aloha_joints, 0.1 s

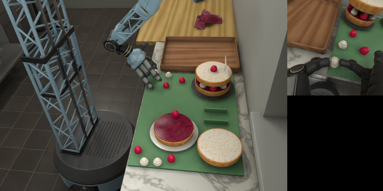R joints 9 98 6 127 -9 -88 64, 460 44 26, 72 11 -69, 25 -96 11, 24, tips 0 -27 158, 30 118 162, 0 21 160, -30 119 162. Torso joints 905. Camera 791 -1129 955, -25 70 -67, 96 26 -8
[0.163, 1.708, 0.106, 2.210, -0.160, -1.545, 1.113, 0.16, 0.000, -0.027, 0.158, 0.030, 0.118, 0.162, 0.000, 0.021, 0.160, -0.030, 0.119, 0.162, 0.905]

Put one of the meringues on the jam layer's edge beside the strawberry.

[0.164, 1.701, 0.106, 2.218, -0.160, -1.545, 1.113, 0.06, 0.000, -0.023, 0.157, 0.030, 0.110, 0.168, 0.000, 0.016, 0.158, -0.030, 0.112, 0.167, 0.905]
